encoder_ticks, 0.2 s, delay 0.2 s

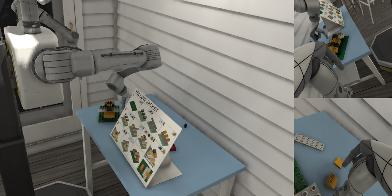R joints 89 18 -105 96 -136 66 -68, 539 70 808, 0 0 -100, 100 8 0, 34, tips 13 16 134, 16 86 135, 7 47 80, -11 43 71. L joints 35 109 -66 122 139 -42 -88, 361 467 902, 0 0 -100, -17 98 0, 29, tips 13 -19 134, 16 -82 136, 7 -47 80, -11 -43 71. Torso joints 739. Base. Camera -99 -1097 1572, 49 74 -46, 85 -52 6
3060,2248,858,3135,500,2803,1271,34,13,16,134,16,86,135,7,47,80,-11,43,71,2443,3289,1301,3432,3625,1573,1049,29,13,-19,134,16,-82,136,7,-47,80,-11,-43,71,739,0,0,2048

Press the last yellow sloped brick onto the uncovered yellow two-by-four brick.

3046,2238,852,3120,491,2803,1278,31,13,19,134,16,82,135,7,47,79,-11,43,71,2443,3288,1301,3432,3625,1573,1049,29,14,-20,134,17,-82,136,7,-47,80,-11,-43,71,739,0,0,2048
